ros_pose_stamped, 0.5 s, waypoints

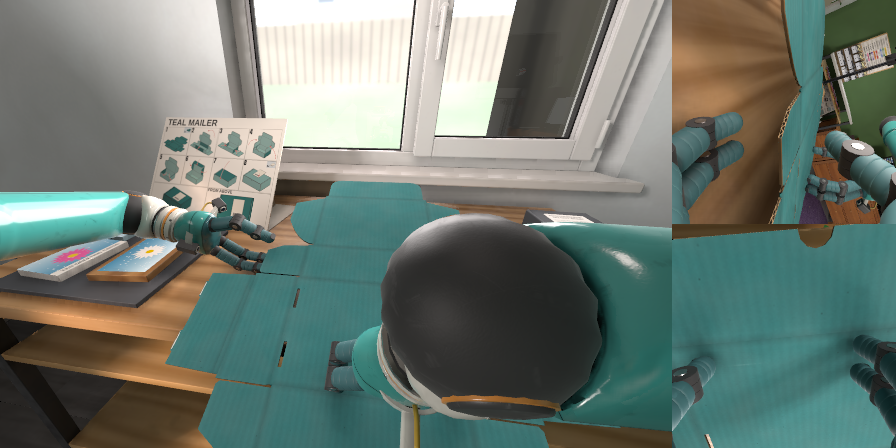R 396 -21 787, 47 3 -88, 1 100 4, 100, tips 0 -60 145, 12 58 147, -12 58 147. L 570 191 841, 7 -96 -27, -40 -28 87, 60, tips 0 39 146, 12 -38 147, -12 -38 147. Base. Head 8 24. Camera 199 13 1065, 90 13 -41, 14 -99 0
right_pose: {position: {x: 0.3960, y: -0.0215, z: 0.7870}, orientation: {x: 0.011, y: 0.970, z: 0.020, w: 0.241}}
right_gripper: {position: 0.1005}
right_thumb: {thumb_x: 0.0000, thumb_y: -0.0599, thumb_z: 0.1452}
right_index: {index_x: 0.0115, index_y: 0.0578, index_z: 0.1468}
right_middle: {middle_x: -0.0115, middle_y: 0.0576, middle_z: 0.1468}
left_pose: {position: {x: 0.5697, y: 0.1911, z: 0.8414}, orientation: {x: 0.786, y: -0.140, z: 0.151, w: 0.583}}
left_gripper: {position: 0.0597}
left_thumb: {thumb_x: 0.0000, thumb_y: 0.0390, thumb_z: 0.1457}
left_index: {index_x: 0.0115, index_y: -0.0378, index_z: 0.1467}
left_middle: {middle_x: -0.0115, middle_y: -0.0378, middle_z: 0.1467}
base: {forward: 0.0000, left: 0.0000, turn_left: 0.000}
head: {pan: 0.141, tilt: 0.418}

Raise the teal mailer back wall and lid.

right_pose: {position: {x: 0.3963, y: -0.0214, z: 0.7866}, orientation: {x: 0.010, y: 0.972, z: 0.020, w: 0.235}}
right_gripper: {position: 0.0993}
right_thumb: {thumb_x: 0.0000, thumb_y: -0.0580, thumb_z: 0.1463}
right_index: {index_x: 0.0115, index_y: 0.0584, index_z: 0.1466}
right_middle: {middle_x: -0.0115, middle_y: 0.0584, middle_z: 0.1466}
left_pose: {position: {x: 0.5689, y: 0.1072, z: 0.8410}, orientation: {x: 0.787, y: -0.141, z: 0.152, w: 0.581}}
left_gripper: {position: 0.0593}
left_thumb: {thumb_x: 0.0000, thumb_y: 0.0391, thumb_z: 0.1459}
left_index: {index_x: 0.0115, index_y: -0.0376, index_z: 0.1470}
left_middle: {middle_x: -0.0115, middle_y: -0.0376, middle_z: 0.1470}
base: {forward: 0.0004, left: -0.0002, turn_left: 0.000}
head: {pan: 0.138, tilt: 0.417}
